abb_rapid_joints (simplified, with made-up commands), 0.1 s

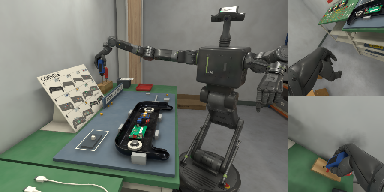R joints 96 70 -63 41 -127 77 -154, 454 -773 213, 0 3 -100, 52 -86 -2, 36, tips 16 19 125, 22 70 125, 4 70 125, -12 70 121, -28 83 110. L joints -18 114 23 128 76 -54 59, 420 309 167, 0 0 -100, -100 -1 0, 25, tips 15 -19 124, 15 -74 125, 7 -44 74, -10 -40 66, -21 -39 60. Torso joints 273. Base. Camera 1214 392 428, -70 -64 -32, -68 74 1
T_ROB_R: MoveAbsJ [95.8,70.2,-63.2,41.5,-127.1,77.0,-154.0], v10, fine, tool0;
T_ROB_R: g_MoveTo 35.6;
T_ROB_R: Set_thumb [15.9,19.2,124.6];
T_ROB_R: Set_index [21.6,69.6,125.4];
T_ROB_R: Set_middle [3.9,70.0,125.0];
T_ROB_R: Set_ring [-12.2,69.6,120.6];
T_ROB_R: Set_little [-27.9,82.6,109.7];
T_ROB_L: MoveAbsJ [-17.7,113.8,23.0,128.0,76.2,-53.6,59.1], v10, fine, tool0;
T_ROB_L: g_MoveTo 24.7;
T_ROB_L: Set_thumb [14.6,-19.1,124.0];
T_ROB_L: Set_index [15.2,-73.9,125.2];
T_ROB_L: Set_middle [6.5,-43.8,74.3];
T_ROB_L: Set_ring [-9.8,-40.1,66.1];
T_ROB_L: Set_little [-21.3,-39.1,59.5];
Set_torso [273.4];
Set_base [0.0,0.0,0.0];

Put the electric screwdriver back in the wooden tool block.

T_ROB_R: MoveAbsJ [91.1,71.9,-63.4,43.9,-124.6,74.2,-151.7], v200, fine, tool0;
T_ROB_R: g_MoveTo 20.7;
T_ROB_R: Set_thumb [15.7,61.2,108.6];
T_ROB_R: Set_index [20.5,47.6,118.3];
T_ROB_R: Set_middle [4.7,57.7,120.6];
T_ROB_R: Set_ring [-11.3,60.8,118.3];
T_ROB_R: Set_little [-27.8,82.6,109.7];
T_ROB_L: MoveAbsJ [-17.7,113.7,23.0,128.0,76.1,-53.6,59.1], v10, fine, tool0;
T_ROB_L: g_MoveTo 25.0;
T_ROB_L: Set_thumb [14.7,-19.1,124.0];
T_ROB_L: Set_index [14.3,-74.7,125.6];
T_ROB_L: Set_middle [6.5,-43.7,74.3];
T_ROB_L: Set_ring [-9.8,-40.1,66.2];
T_ROB_L: Set_little [-21.5,-39.2,60.0];
